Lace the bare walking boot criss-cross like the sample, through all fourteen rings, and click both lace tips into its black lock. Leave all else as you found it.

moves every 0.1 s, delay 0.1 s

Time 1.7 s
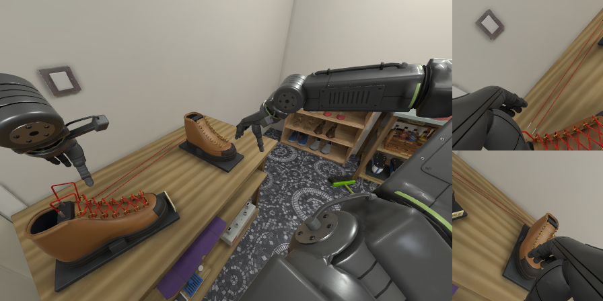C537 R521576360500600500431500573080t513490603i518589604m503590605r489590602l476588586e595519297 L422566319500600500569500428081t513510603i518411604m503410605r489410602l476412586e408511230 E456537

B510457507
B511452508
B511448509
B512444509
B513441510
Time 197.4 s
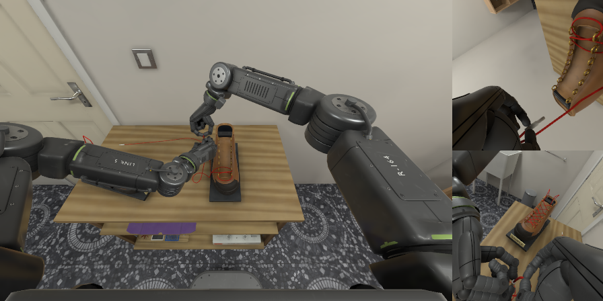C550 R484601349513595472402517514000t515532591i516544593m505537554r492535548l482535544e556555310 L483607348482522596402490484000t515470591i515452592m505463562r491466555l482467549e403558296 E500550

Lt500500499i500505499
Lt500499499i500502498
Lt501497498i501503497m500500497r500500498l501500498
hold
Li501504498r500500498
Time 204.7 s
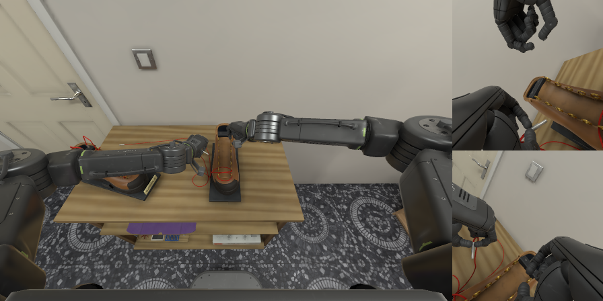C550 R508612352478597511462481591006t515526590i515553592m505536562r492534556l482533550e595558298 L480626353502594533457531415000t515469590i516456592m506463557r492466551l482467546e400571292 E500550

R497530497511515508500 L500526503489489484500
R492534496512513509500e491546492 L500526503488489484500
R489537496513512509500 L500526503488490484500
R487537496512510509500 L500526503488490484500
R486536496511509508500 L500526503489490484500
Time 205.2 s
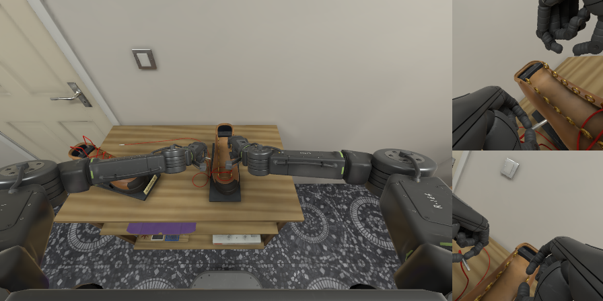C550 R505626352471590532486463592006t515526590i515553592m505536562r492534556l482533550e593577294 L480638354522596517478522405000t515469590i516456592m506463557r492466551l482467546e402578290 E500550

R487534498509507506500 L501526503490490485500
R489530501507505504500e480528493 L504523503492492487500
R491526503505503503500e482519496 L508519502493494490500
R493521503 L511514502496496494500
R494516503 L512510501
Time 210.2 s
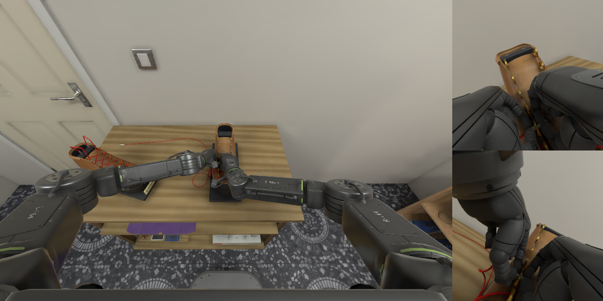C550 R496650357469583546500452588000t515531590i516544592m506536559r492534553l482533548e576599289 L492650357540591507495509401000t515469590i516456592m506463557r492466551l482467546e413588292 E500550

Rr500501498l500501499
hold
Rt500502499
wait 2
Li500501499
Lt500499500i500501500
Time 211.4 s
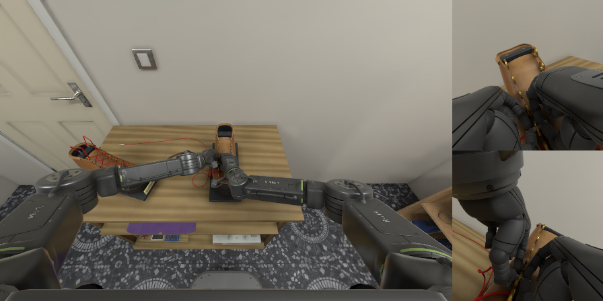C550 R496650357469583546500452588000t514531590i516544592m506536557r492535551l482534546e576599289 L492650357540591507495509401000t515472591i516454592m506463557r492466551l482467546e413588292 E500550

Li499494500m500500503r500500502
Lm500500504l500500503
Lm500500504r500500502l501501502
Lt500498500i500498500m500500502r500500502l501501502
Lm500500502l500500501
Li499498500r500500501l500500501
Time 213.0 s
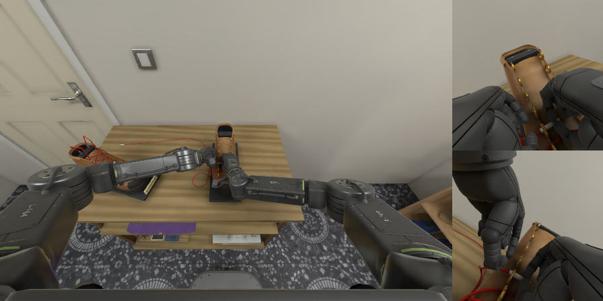C550 R499649357474584547501451587000t515531590i516544592m506536557r492535551l482534546e577599289 L490647357540591502495504400007t515474591i515446592m506463563r492466555l482468550e411585293 E500550

R508497499 L493489503487500500500
R506497499 L495492502490500500500
L497495500494500500500
hold
hold
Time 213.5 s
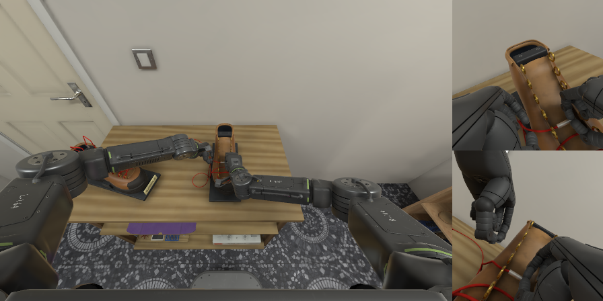C550 R502649356475585547501451587000t516532590i516544592m506536557r492535551l482534546e580597289 L487644358541591488496489401006t515474591i515447592m506463563r492466555l482468550e410577296 E500550

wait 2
R502499498500499499500 L499498499
R504498497499497498500 L497496498500500499500
R507496497499495497500 L495494497500500498500
R508495497499495496500 L495493497500500497500
R508495497499496495500 L494491497500500497500
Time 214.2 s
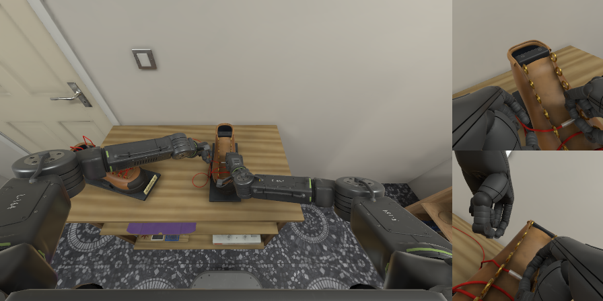C550 R503648356475585546497452588000t516532590i516544592m506536557r492535551l482534546e581596289 L486643357541590487495488401006t515474591i515447592m506463563r492466555l482468550e409577296 E500550

R507494496499498494500 L493490497501500497500
R507493496499501492500 L492489497500500497500e490492496
R506493496499503490500t499502499 L492489496500501496500e490491496
R505491496499504487500 L492488497500502496500
R505488497499504486500e493488511 L492486497500502495500
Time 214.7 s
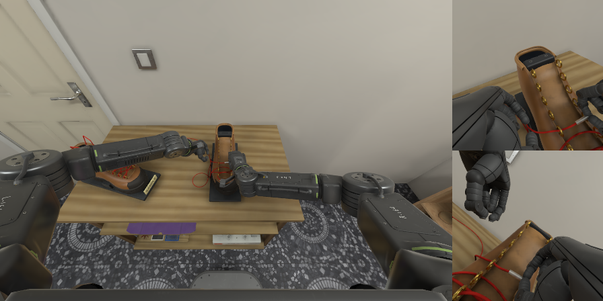C550 R507646355484588544491454588000t516532590i516544592m506536557r492535551l482534546e584593291 L483638357546588487495489401006t515474591i515447592m506463563r492466555l482468550e405574294 E500550

R507486497498504484500 L493484498499503495500
R509482498498503482500 L494483498499504495500
R513478500498500482500 L495481499498506495500
R519473503497496483500 L496479500499507494500
R527468507498491487500e523467505 L496478500498508494500
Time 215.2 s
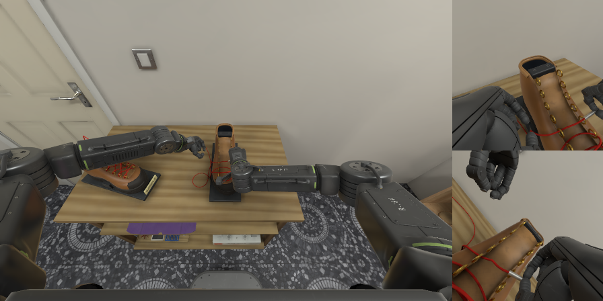C550 R511639354508590542484460590000t515532590i516544592m506536557r492535551l482534546e582587295 L480632356552584484488488401006t515474591i515447592m506463563r492466555l482468550e400570292 E500550

R533464511498486490500 L498477500498508494500
R540463514500484494500 L498476500498508494500
R544462516503483497500 L499475501498509493500
R548463516505483500500 L501476500498509493500
R550463517507483502500t500503498i500497499e545472469 L503478500498509492500
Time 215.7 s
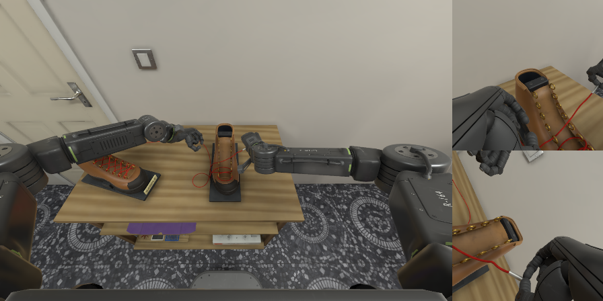C550 R526624359513589543461464585000t515532590i516544592m506536557r492535551l482534546e598571293 L478621356557578474475487404006t515474591i515447592m506463563r492466555l482468550e398567291 E500550

R551463517508484503500m500501500l500500499e541472467 L505479500498509492500
R552464517508486504500t500504498m500501499r500500499 L506481500498509492500
R552464515506489503500t500505498i501496498r500501498l500501499 L509482501498509493500
R551463514505492502500m500500498l500501499 L512484501498508493500
R550461512l500501499 L515485500498508492500
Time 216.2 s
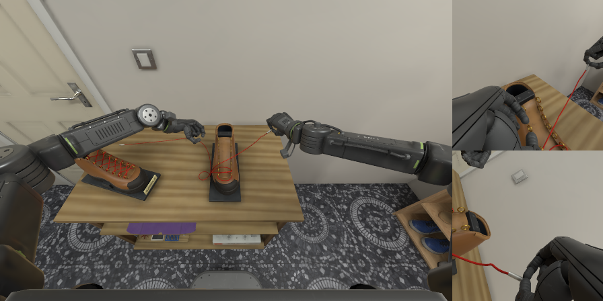C550 R548608367499584554444454569000t515532590i516544592m506537556r492535550l482534545e615559278 L480612357561570464460487409006t515474591i515447592m506463563r492466555l482468550e399569292 E500550

R550461511502498501500 L516485500498508492500
R549460510 L518486500498508491500
R547462510t500504498 L518487500498507492500
R538468508t500502498i500497498m500500501 L515490500499505493500
R529475505r500500501l501499501 L511492500499504495500
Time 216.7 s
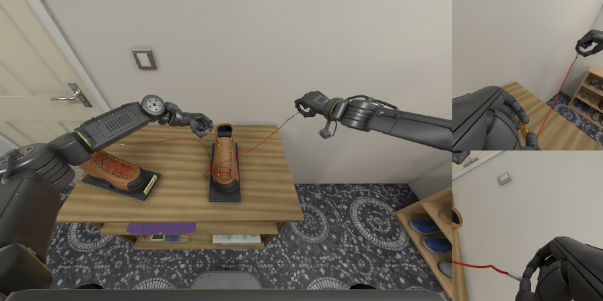C550 R571591373495582557442452565000t515532591i516544592m506537554r492536549l482535544e620544270 L488605357564561454448490415006t515474591i515447592m506463563r492466555l482468550e406572296 E500550

R521481503m500500502r500499501 L507494500499503496500e509500506
R519483503 L507495499499503497500
R518484503 L506495499500503497500
R526478505 L510493500499504496500
R537471507 L514490500499505494500
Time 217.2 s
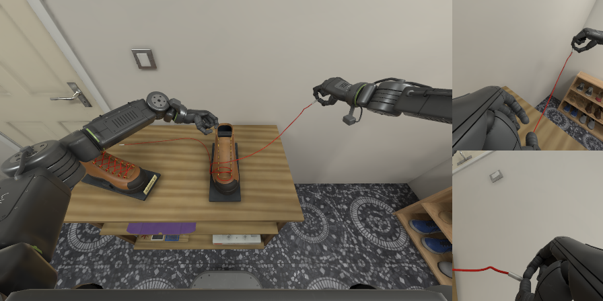C550 R582582375495582557442451565000t515531590i516543592m506537556r492535550l482534545e618530268 L492602357565556449443492418006t515474591i515447592m506463563r492466555l482468550e410572298 E500550

R547466508e503501496 L517488500498506493500
R553465509499501501500e503506499 L518488500498507492500
R554470510500500502500e502514505 L517489500498507493500
R555475511501500503500t501504499r500500501e499518512 L515490500499506493500
R553482510501499503500i501496498e496522517 L512492500499504495500
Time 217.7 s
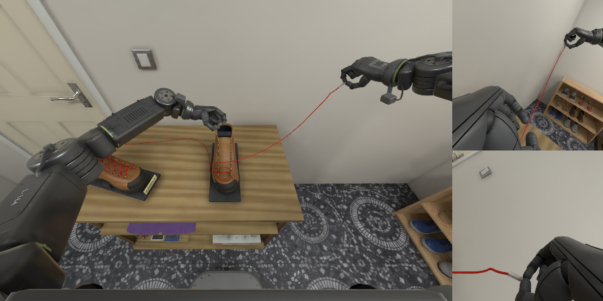C550 R602568379494582557442451565000t515531590i516543592m506537556r492535550l482534545e619531267 L499598358565548441435496424006t515474591i515447592m506463563r492466555l482468550e417574302 E500550

R548488509501499504500t501505498m500500499r500501499e491520523 L509493499499503496500
R538494506l500501499e490518524 L507494499499503497500
R526498504501500503500m500500498e489512521 L504495499499502497500
R513499501r499500499 L503497498500502498500
hold
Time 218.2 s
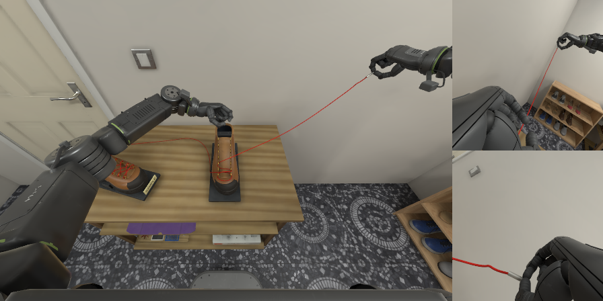C550 R622564383489581557444447564000t515532590i516544592m506537555r492535549l482535545e616539274 L504595358564543437430499428006t515474591i515447592m506463563r492466555l482468550e423575304 E500550

Rt500503498i500497498
Rm500500501
Rm500500502r500500501l500499501
R499499499 L499499499
hold
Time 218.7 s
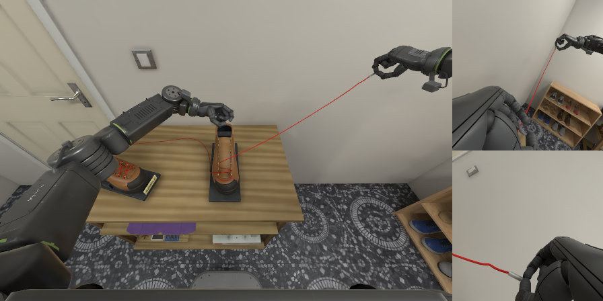C550 R623564383488581558445447564000t515532590i516543592m506537555r491535549l482534545e616539276 L505595358564543436430500429006t515474591i515447592m506463563r492466555l482468550e424575304 E500550

hold
hold
hold
hold
hold
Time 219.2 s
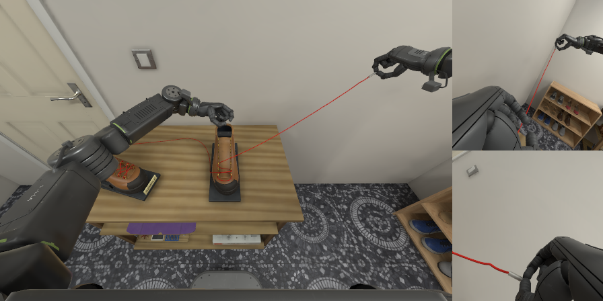C550 R624564384488581557445447564000t515532590i516543592m506537556r491535550l482534545e616539276 L505595358564543436430500429006t515474591i515447592m506463563r492466555l482468550e424575304 E500550

hold
hold
hold
hold
hold
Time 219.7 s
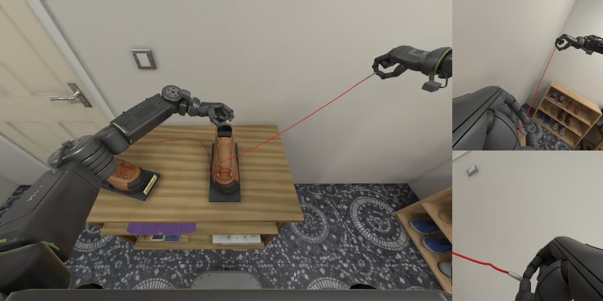C550 R624564384488581557445447564000t515532590i516543592m506537556r491535550l482534545e616539276 L505595358564543436430500429006t515474591i515447592m506463563r492466555l482468550e424575304 E500550

hold
hold
hold
R487503495501500501500
R474508492502501503500
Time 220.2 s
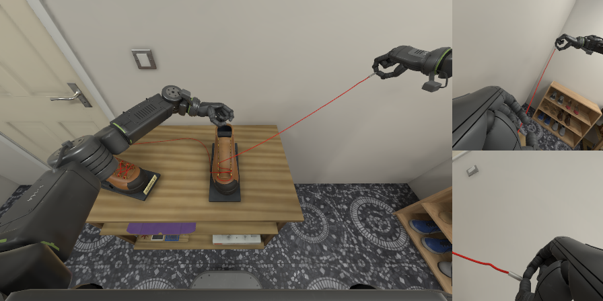C550 R624564384488581557445447564000t515532590i516543592m506537556r491535550l482534545e616539276 L505595358564543436430500429006t515474591i515447592m506463563r492466555l482468550e424575304 E500550

R461514489503501505500
R452517487504501506500
R446520486504501507500
R443520485504501507500m500500501r500500501
R442521485504501507500
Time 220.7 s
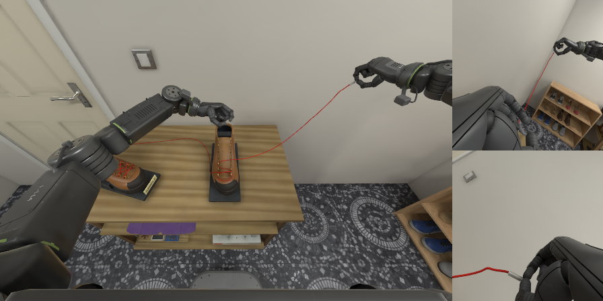C550 R607570380484577561450440562000t515532590i516543592m506537556r491535550l482534545e622542266 L505595358564543436430500429006t515474591i515447592m506463563r492466555l482468550e424575304 E500550

R441521485504501507500t501504498i501496498m500500499r500500499
R441522485504501508500l501501499
R442522485505501507500
R442520483505501504500t500505498m500501499
R443518481505501501500r500500499l500500499
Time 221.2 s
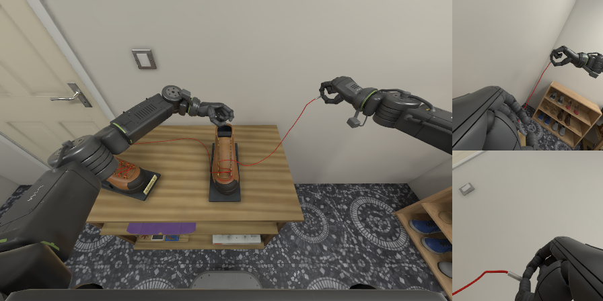C550 R581580375477571567458431559000t515531590i516543592m506537556r491535549l482534545e624553262 L505595358564543436430500429006t515474591i515447592m506463563r492466555l482468550e424575304 E500550

R443514477505501495500t500504498
R443512474506501490500t500503498i500497498l500500501
R442509471506501485500m500499501r500500501
R442508470506502482500m500499502 L500500498
R442508469506502480500r500500502l501499501 L508503496
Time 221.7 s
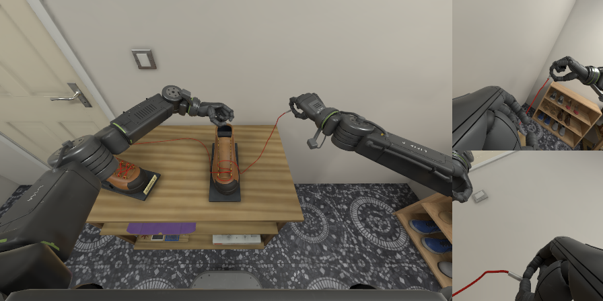C550 R556587365485567573453431554000t515531590i516543592m506537555r492535549l482534545e622566264 L505595358564543436430500429006t515474591i515447592m506463563r492466555l482468550e424575304 E500550

R443508470506502480500e480510531 L518507493
R448508472505501482500 L528511489
R455506475504501484500t501504498i501496498r500500499 L532514486
R466504481503501488500m500500499l500501499 L530513485
R477502486502501492500m500501498r500500498 L525510486
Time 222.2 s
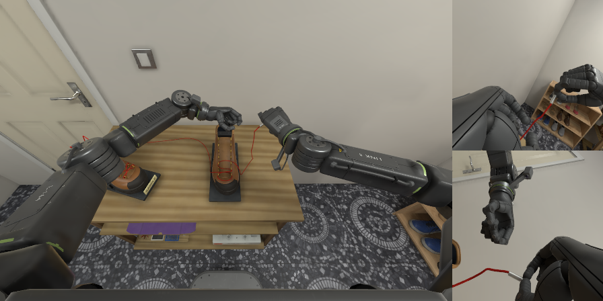C550 R533590353506562578436442551000t515531590i516543592m506537557r492535551l482534546e614571276 L513598355564543436430499429006t515474591i515447592m506463563r492466555l482468550e428577304 E500550

R488501492t500503498i500497498 L516507489
R495501496501500498500t500503499m499500500r500500501 L509504492
Rm500499502l500499501 L504502495
hold
hold
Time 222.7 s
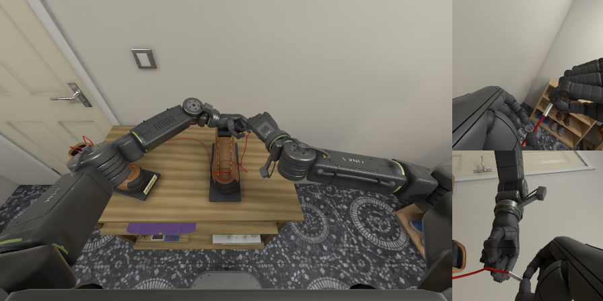C550 R527591350512559580432446550000t515531591i516543592m505537556r492535550l482534545e610574281 L521602351564543436430500429006t515474591i515447592m506463563r492466555l482468550e430580304 E500550

hold
L499499498
hold
R499499499
R498499499
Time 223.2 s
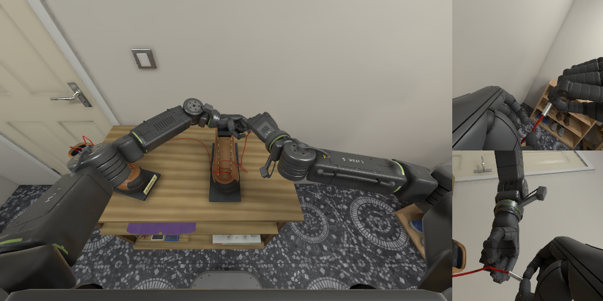C550 R527591350511559580432446550000t515531591i516543592m506536557r492535550l482533546e610574280 L521602351564543436430500429006t515474591i515447592m506463563r492466555l482468550e430580304 E500550

hold
hold
hold
hold
hold
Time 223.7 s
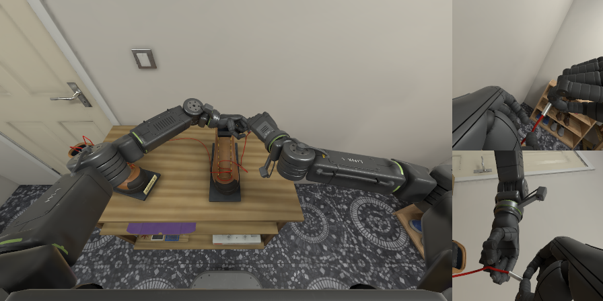C550 R526591350511559580432446550000t515531591i516543592m506536557r492535550l482533546e609574281 L521602351564543436430500429006t515474591i515447592m506463563r492466555l482468550e430580304 E500550

hold
hold
hold
hold
L499501498
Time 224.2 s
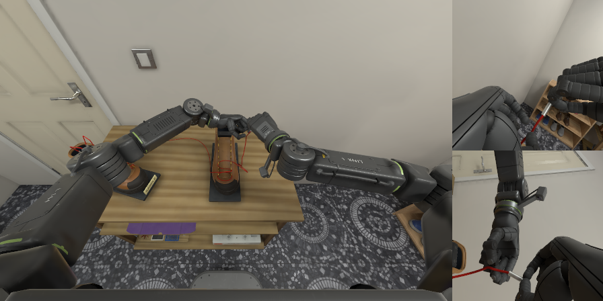C550 R526591350511559580432446550000t515531591i516543592m506536557r492535550l482533546e609574281 L521602351564543436430500429006t515474591i515447592m506463563r492466555l482468550e430580304 E500550

L499503497
L499505497
L500505497
L500504497
L500503497
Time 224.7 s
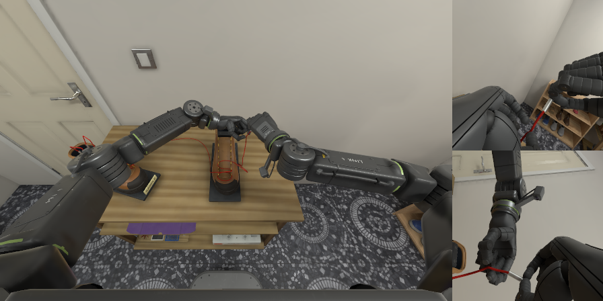C550 R526591350511559580432446550000t515531591i516543592m506536557r492535550l482533546e609574281 L521603350564543436430500429006t515474591i515447592m506463563r492466555l482468550e430581303 E500550

hold
hold
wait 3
L498499498
Le500497501
hold
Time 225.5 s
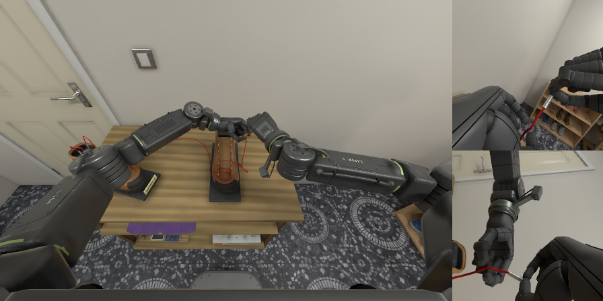C550 R526591350511559580432446550000t515531591i516543592m506536557r492535550l482533546e609574281 L521604350564543436430500429006t515474591i515447592m506463563r492466555l482468550e429582303 E500550

hold
hold
Lt500498500i500503500
Lt500496500i501505500
Li501505500
Lt500497500i501506500
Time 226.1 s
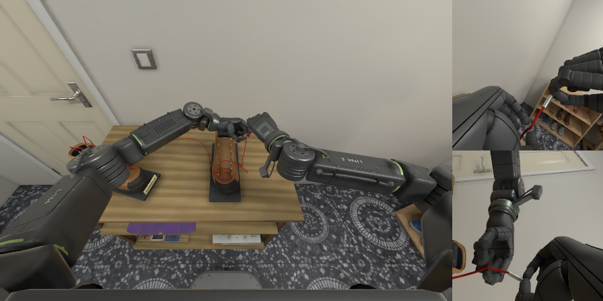C550 R526591350511559580432446550000t515531591i516543592m506536557r492535550l482533546e609574281 L520604350564543436430500429003t515472591i515449592m506463563r492466555l482468550e429581303 E500550

Lt500497500i500505500
Lt500497500i500505499
Lt500497500i501505499
Lt500496500i501505499
Lt500495499i501505498
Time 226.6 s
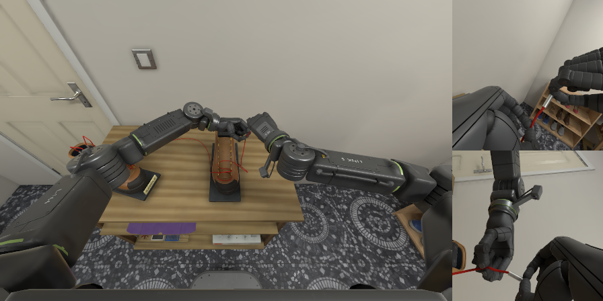C550 R526591350511559580432446550000t515531591i516543592m506536557r492535550l482533546e609574281 L520604350564543436430500429000t515468591i516456592m506463563r492466555l482468550e429581303 E500550

Lt500494499
Lt500497497m500500499
Lt500494496i501506496m500500497r500500498l501499498
hold
Lm500500497r500500497l501500498
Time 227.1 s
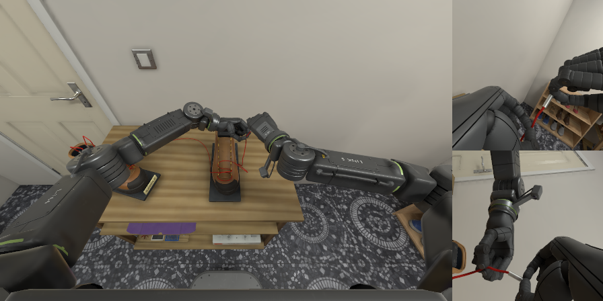C550 R526591350511559580432446550000t515531591i516543592m506536557r492535550l482533546e609574281 L520604350564543436430500429000t515468591i516457592m506463561r492466555l482467549e429581303 E500550

Lm500500497l500500498
Lr500500498l500500498
Lm500500497r500500498l500500498
Lr500500498l500500498
Lm500500498r500500498
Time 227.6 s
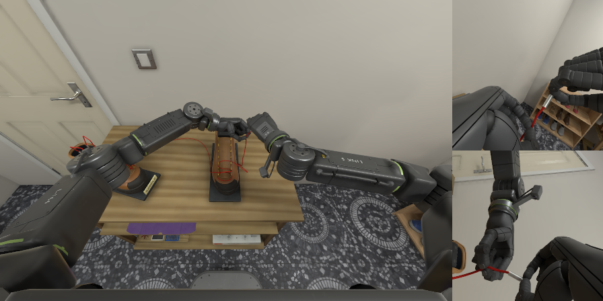C550 R526591350511559580432446550000t515531591i516543592m506536557r492535550l482533546e609574281 L520604350564543436430500429000t515468591i516457592m506463557r492466551l482467546e429581303 E500550

Lm500499498r500499498l500499499
hold
Ll500499499
Ri500498499 Lr500499499
Rt500501500i500499500
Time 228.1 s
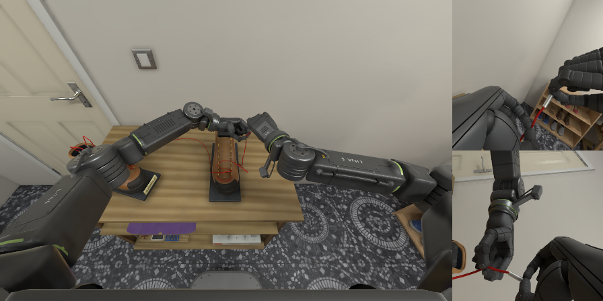C550 R526591350511559580432446550000t515531591i516543592m506536557r492535550l482533546e609574281 L520604350564543436430500429000t515468591i516457592m506462554r492465549l482466544e429581303 E500550

Rt500499500i500501500
Rt500498500
Rt500497500i500502500
Rt500494500i499508500m500500502r500500502l500500501
Ri499509500m500501503r500499503l500499503
